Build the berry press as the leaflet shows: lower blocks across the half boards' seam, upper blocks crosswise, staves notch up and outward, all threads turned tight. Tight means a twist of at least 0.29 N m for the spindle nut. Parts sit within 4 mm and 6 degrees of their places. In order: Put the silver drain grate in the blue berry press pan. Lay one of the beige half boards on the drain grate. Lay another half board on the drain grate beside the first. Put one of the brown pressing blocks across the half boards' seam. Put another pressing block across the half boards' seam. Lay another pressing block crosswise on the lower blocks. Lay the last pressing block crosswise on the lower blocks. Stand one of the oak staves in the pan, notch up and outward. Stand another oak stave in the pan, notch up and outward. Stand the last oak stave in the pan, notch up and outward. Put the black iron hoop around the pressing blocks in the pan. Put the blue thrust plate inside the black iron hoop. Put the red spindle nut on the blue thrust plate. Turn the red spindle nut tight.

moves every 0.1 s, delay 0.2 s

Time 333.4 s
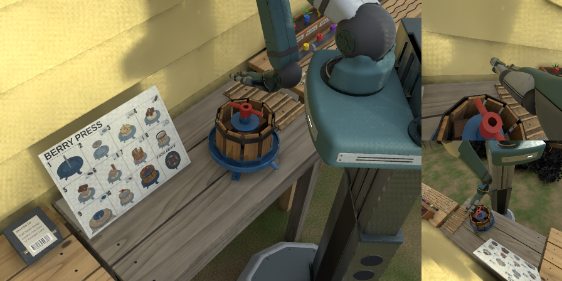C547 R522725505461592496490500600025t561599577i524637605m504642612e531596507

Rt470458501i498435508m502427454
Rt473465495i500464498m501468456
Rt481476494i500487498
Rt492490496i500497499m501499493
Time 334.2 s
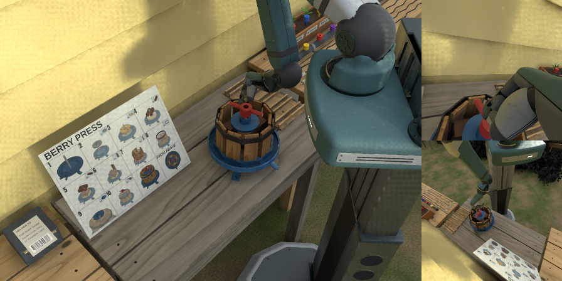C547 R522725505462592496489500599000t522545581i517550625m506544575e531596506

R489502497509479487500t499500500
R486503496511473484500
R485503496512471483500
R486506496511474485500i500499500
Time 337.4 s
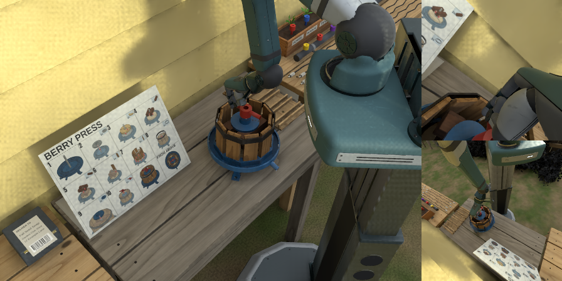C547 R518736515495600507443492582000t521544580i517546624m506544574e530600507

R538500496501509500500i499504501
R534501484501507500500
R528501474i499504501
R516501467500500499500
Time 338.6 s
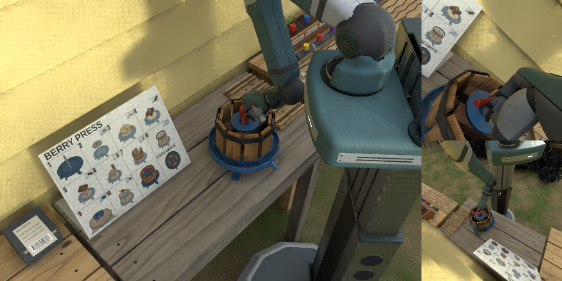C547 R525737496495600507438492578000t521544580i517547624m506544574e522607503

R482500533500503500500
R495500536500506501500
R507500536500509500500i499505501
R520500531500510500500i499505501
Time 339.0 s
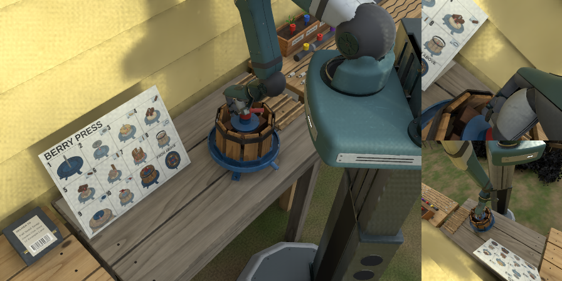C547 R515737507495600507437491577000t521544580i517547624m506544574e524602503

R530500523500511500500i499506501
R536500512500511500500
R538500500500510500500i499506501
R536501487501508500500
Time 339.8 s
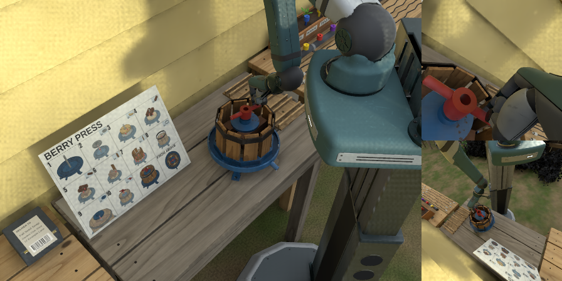C547 R537737510496600508457491590000t521544580i517550625m506544574e539606514

R482501468500488500500
R472501476500486500500i500502500
R465501485500486500500
R463501498499489500500
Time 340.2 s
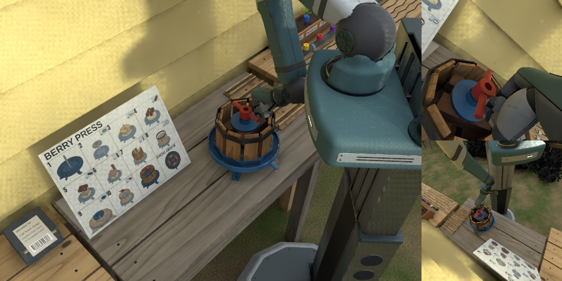C547 R533737498495600508446491584000t521544580i517550625m506544574e528611509

R463500511499493500500
R469499523i499505501
R479500531500501501500
R492500535500505500500i499506501
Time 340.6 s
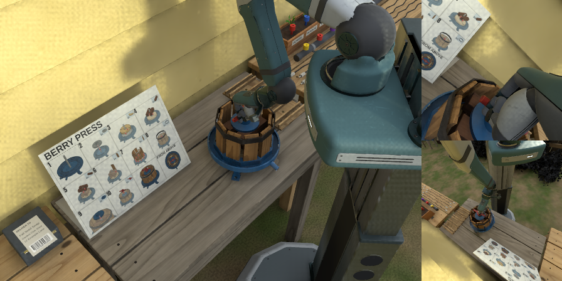C547 R517738501495600506435492576000t521544580i517548624m506544574e521605502

R504500537500508500500i499507501
R517500533500510500500
R527500526501511500500i499507501
R534500515501511500500
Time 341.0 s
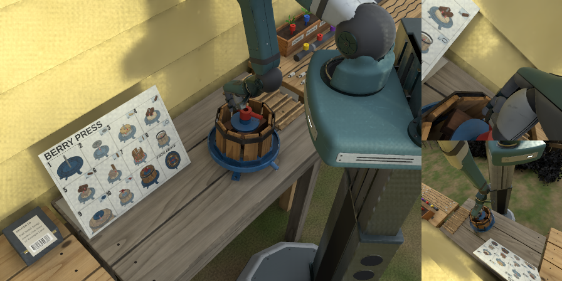C547 R517738515495600507443492582000t521544580i517549625m506544574e528602506

R538500503500510500500
R537501490500509500500
R532501479500506500500
R522501470
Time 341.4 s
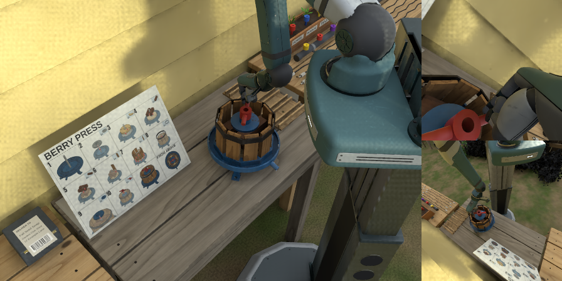C547 R530738518496600508454491589000t521544580i517551625m506544574e538604513

R511500465500497499500
R498501464500493499500i499503500
R485501466500489500500
R474501474500487500500i499502500
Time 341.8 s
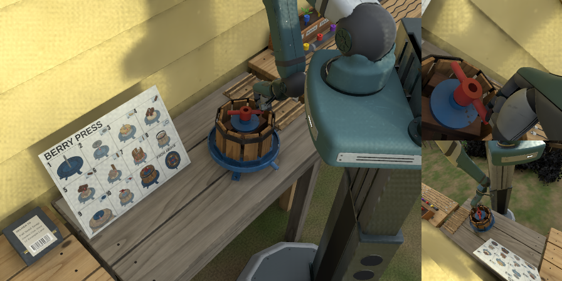C547 R537738505496600508455492589000t521544580i516552626m506544574e536610513

R466501483500486500500
R470500491500489500500i499502500
R483500496
hold
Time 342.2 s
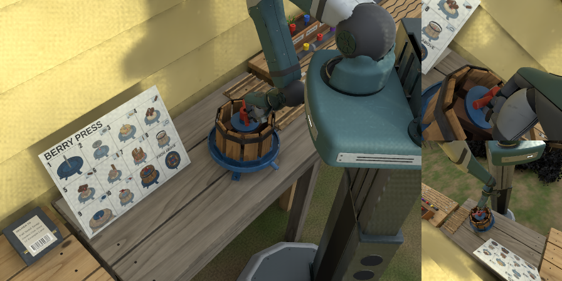C547 R527738496495600507439491579000t521544580i517550625m506544574e523610505

Ri499505501
hold
Ri499503501
hold
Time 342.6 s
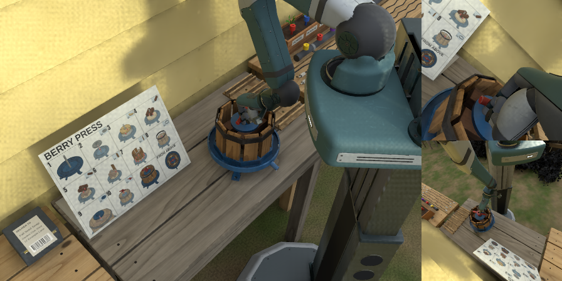C547 R524739496495600506437492578000t521544580i517549625m506544574e522610504

Ri500502500
R499500501500500500500i500501500
hold
Ri500501500
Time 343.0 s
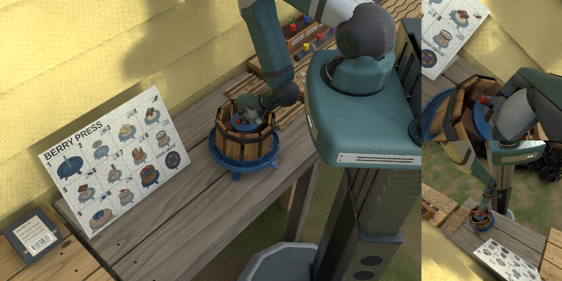C547 R524738495495600506437492578000t521544580i517549625m506544574e522610504

R500500500
R498500501
R486500507500498500500
R474500515500496500500i500500501
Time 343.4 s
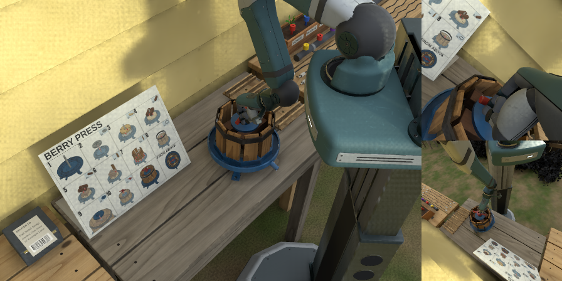C547 R524738496495600506437492578000t521544580i517548624m506544574e522610504

R473500525500498500500i499502501
R481501530500501500500i499500500
R491500522500502500500i500499500
Ri500501500
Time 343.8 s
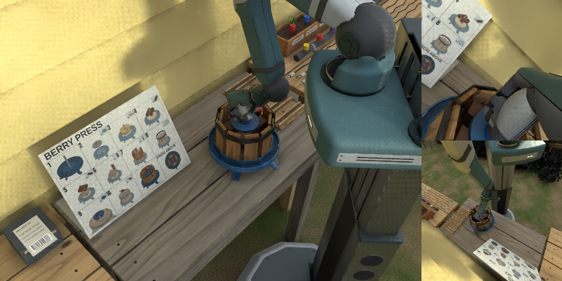C547 R514739505495600507436492576000t521544580i517547624m506544574e522604502

Ri500499500
Ri499501500
Ri500502501
hold
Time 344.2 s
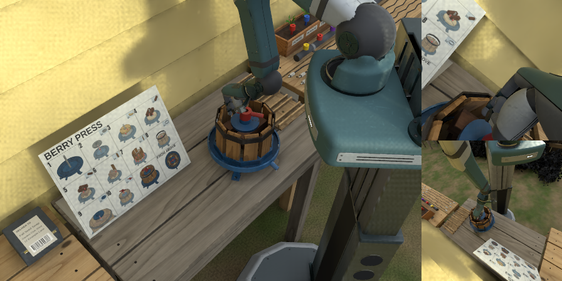C547 R514739507495600507436492577000t521544580i517546624m506544574e522604503

hold
R501501500
hold
hold
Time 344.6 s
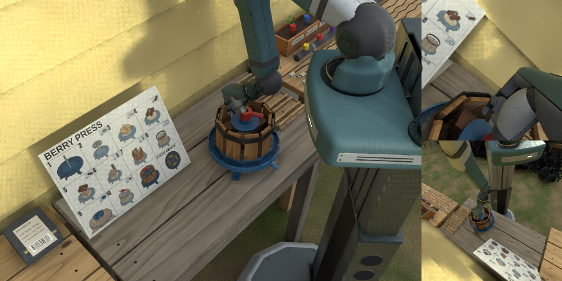C547 R514739507495600507436492577000t521544580i517548625m506544574e522604503

hold
R500500501
R501500503500501500500
R501500505
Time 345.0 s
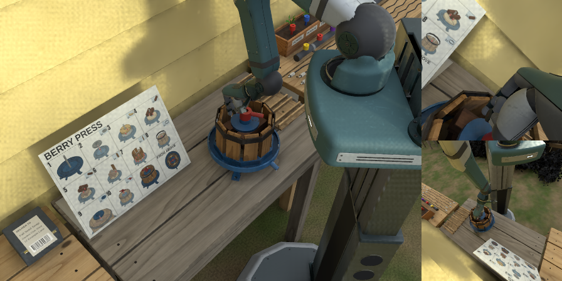C547 R514739507495600507437492577000t521544580i518548625m506544574e522604503

R501499506500502500500
R501499507
R501500507i499500500
R502500506500501500500
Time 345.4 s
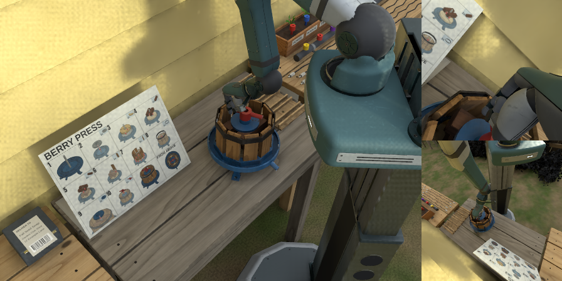C547 R515739510495600507438492578000t521544580i518547624m506544574e524603504

R502500506500502500500
R502500506
R503500506500502500500i499501500
R503500506i499502501
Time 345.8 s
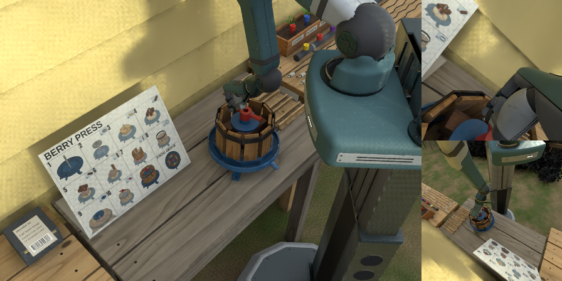C547 R515739512495600507440492579000t521544580i517547624m506544574e525603505

R503500505500502500500
R503500505i499503501
R504500505500502500500
R504499506
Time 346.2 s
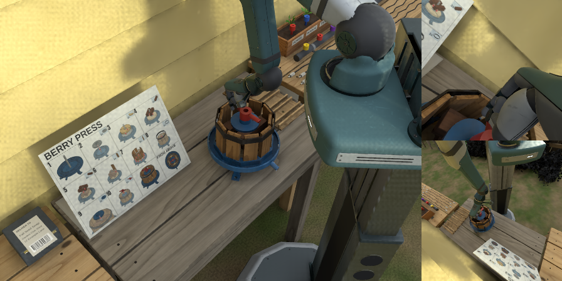C547 R516739514495600507442492581000t521544580i518546624m506544574e527603506

R505499506501502500500i499504501
R505500506i499505502
R505499506500502500500
R500499500500500500500
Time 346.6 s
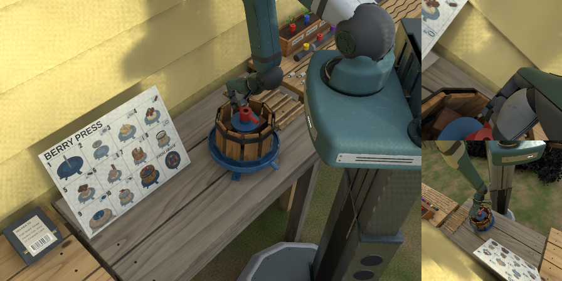C547 R517739515495600507443491582000t521544580i518545624m506544574e528603507

R498500498
hold
R500500500500500500500i499503501
hold
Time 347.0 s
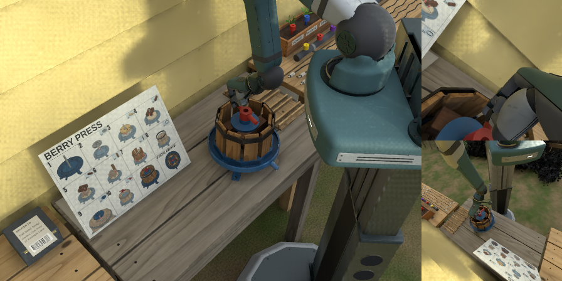C547 R517739515495600507443491582000t521544580i517549625m506544574e528603507

hold
hold
R501500500i499500500
R502500501
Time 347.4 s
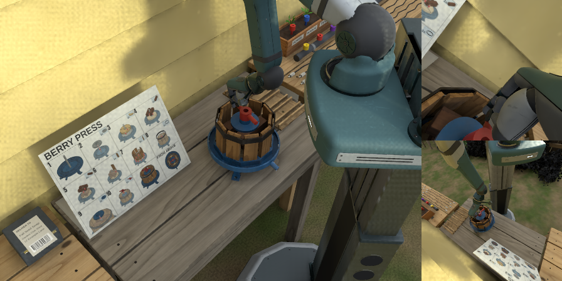C547 R517739515495600507443491582000t521544580i517551625m506544574e528603507

R503500502500501500500i500499500
R503500502i500499499
R503500502i500499499
R503500502i499501500
Ri498505502
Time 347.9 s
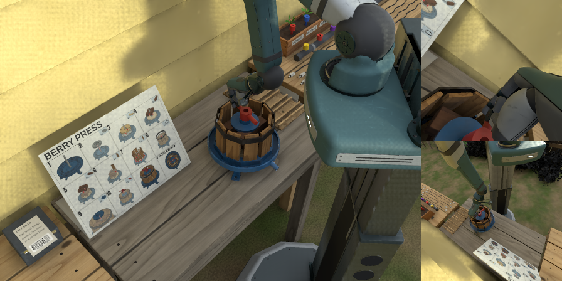C547 R518739516495600507444491582000t521544580i517549625m506544574e528603507

Ri499504501
Ri500498499
hold
Ri500497499
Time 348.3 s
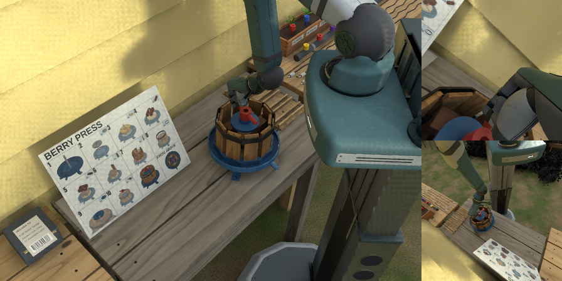C547 R518739516495600507444491582000t521544580i517550625m506544574e528603507

hold
Ri499503501
Ri500497499
Ri499500500
Ri500499499
R501499498i500497499
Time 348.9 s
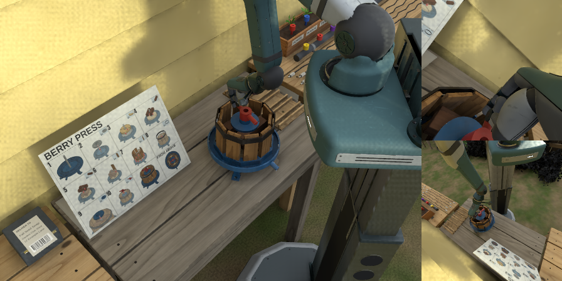C547 R518739516495600508444491582000t521544580i517548624m506544574e529603507

R498499493500498500500
R493502489501496501500i501492497
R487506486504495503500i501494498
R484509486506494505500i500501501
R486510489506495504500i499505502
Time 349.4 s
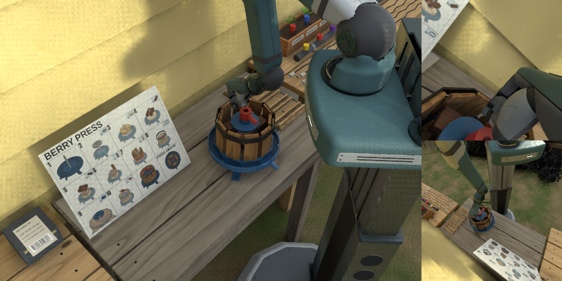C547 R516739513494599508441490580000t521544580i518543622m506544574e525606505

R489508494504496503500
R491504499
R492501500500499501500i500501501
R493500501500499500500
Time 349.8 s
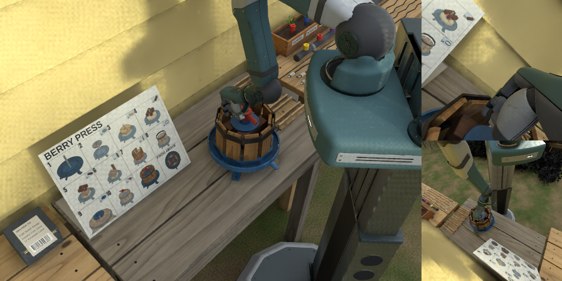C547 R510743510488598515436481575000t521544580i517547624m506544574e521612503

R496500501
hold
hold
Ri499502501
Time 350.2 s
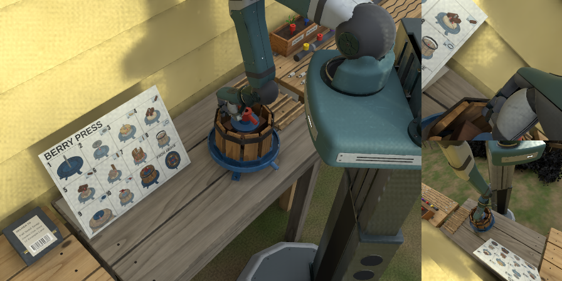C547 R508743510487598514436481574000t521544580i518546624m506544574e520612502

hold
hold
hold
R504495500500501500500
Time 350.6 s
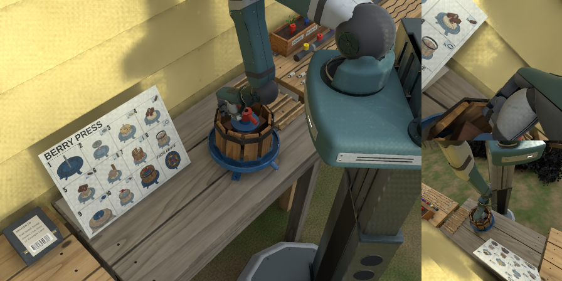C547 R508743510487598514436481574000t521544580i517548625m506544574e520612502

R508489500
R510479505499503499500
R511472511497504498500
R515477517497507498500
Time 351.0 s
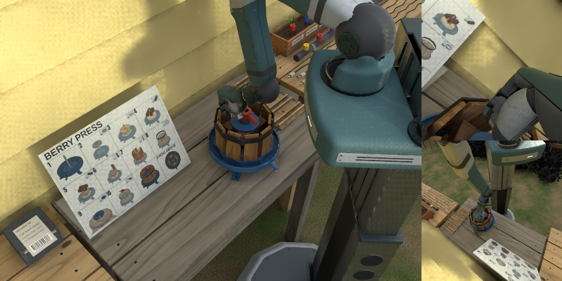C547 R511739511488598514437481576000t521544580i517548625m506544574e522607503

R521489521497509498500
R525501522497509498500
R525508521498509498500
R519518514499506499500
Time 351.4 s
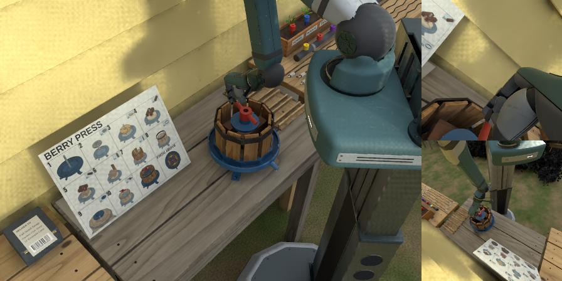C547 R519733518493599511446487583000t521544580i517548625m506544574e530598507

R511524507500504500500
R504522504
R501515505
R500508506
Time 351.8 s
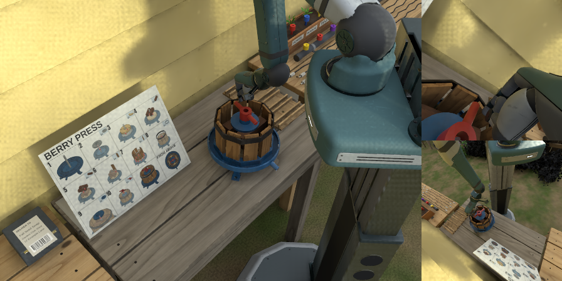C547 R524740522494599510451488587000t521544580i517548625m506544574e534606511

R500503506
R499500506500501500500i500499500
R499499505i500499500
Ri500501500
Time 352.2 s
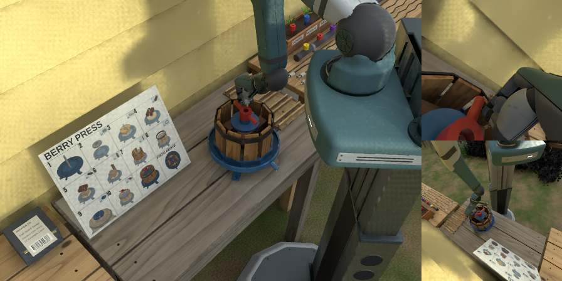C547 R524743525494599511452488587000t521544580i517547624m506544574e535608512

R500500501i500501500
Ri500501500
Ri500499500
Ri500498500
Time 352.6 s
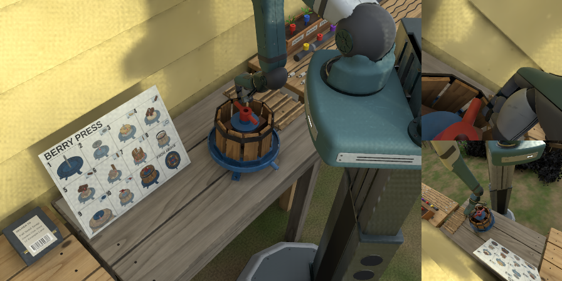C547 R523743525494599511452488587000t521544580i517547624m506544574e535608512

Ri500499500
Ri500501500
R501499499
R503497496499500499500
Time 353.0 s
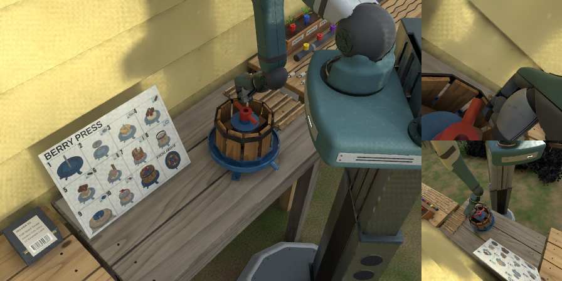C547 R523743525494599511452488587000t521544580i517547624m506544574e535608512

R508494492498501499500
R518492489497503498500
R526492487496505498500
R530494482494506497500
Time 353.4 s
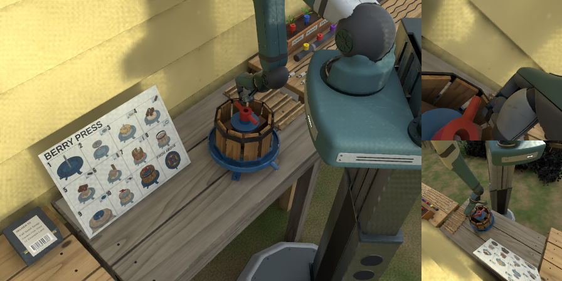C547 R526741523495599509453490588000t521544580i518546624m506544574e537605513

R529497476493505497500
R523502472494503497500
R516506472495501498500
R510508477497500498500
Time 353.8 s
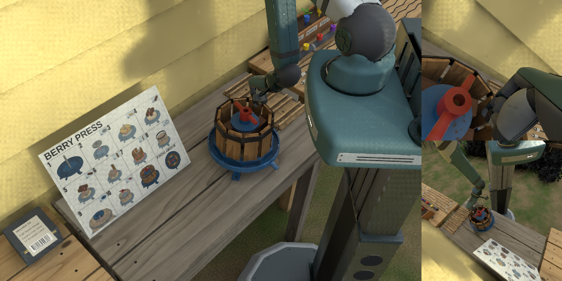C547 R539740513500600500460500592000t521544580i518546624m506544574e542604515

R508508483
R507507490499501499500
R507504496499502500500
R506501499500502500500
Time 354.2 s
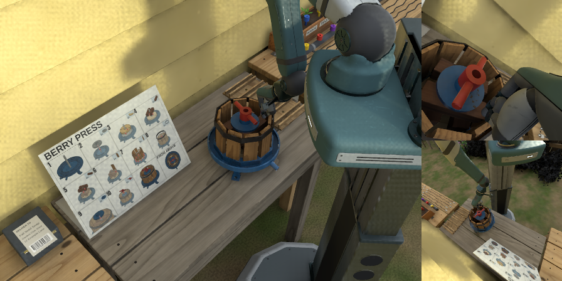C547 R542743505501600497460503591000t521544580i518545624m506544574e542609516

R506500499500502500500
R506500499500502500500
R505500499
hold
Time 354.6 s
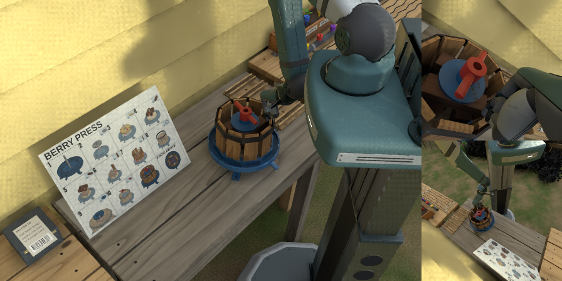C547 R545743505501600497463504593000t521544580i518546624m506544574e544610517

hold
hold
hold
R495496501500498500500
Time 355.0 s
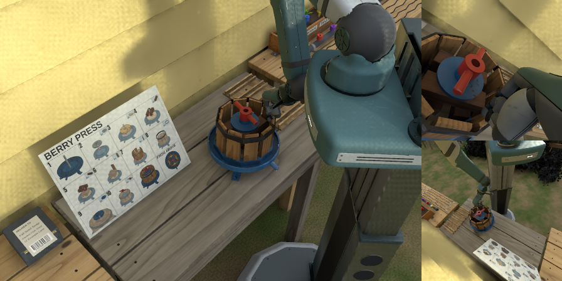C547 R545743504501600497463504593000t521544580i518546624m506544574e544610517

R489490501500496500500
R485480496499495500500
R484473490499493500500
R480476484499490499500
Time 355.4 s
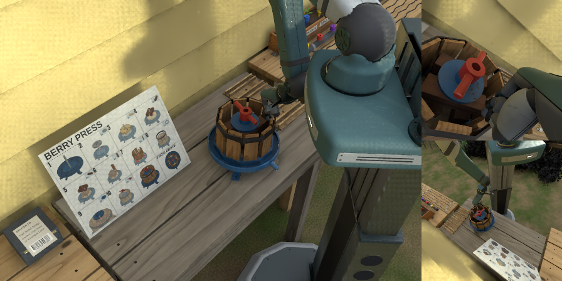C547 R542739504502600496459504591000t521544580i518546624m506544574e541605515

R474486481499488500500
R468496480500486500500
R465503482501485501500
R467510487502487502500
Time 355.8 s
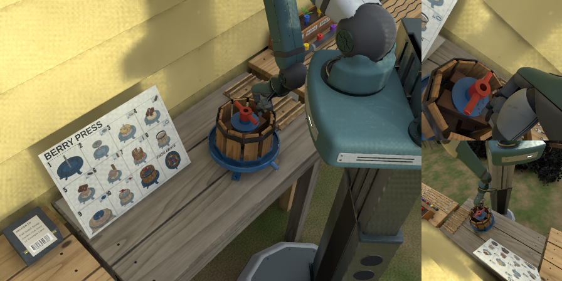C547 R534732498503600496447505585000t521544580i518546624m506544574e530597507

R472516492502491502500
R481521496502494502500
R488523498501497502500
R493517497501498501500
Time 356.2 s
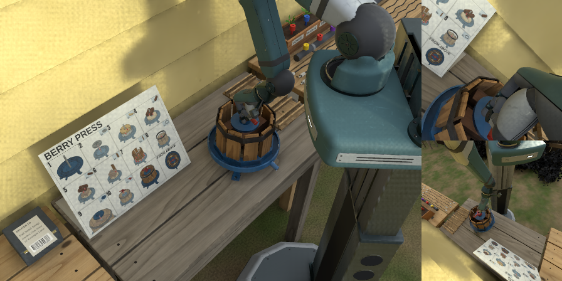C547 R521737494501600499433502575000t521544580i518546624m506544574e520604500

R496508495500498501500
R498503494500498500500
R498501495500498500500
R498500497
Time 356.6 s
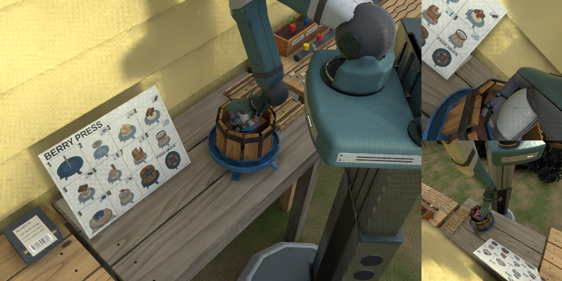C547 R519743492500600500431500572000t521544580i518546624m506544574e517609499

R498500497500499500500
hold
R499500498500499500500
Ri499503501
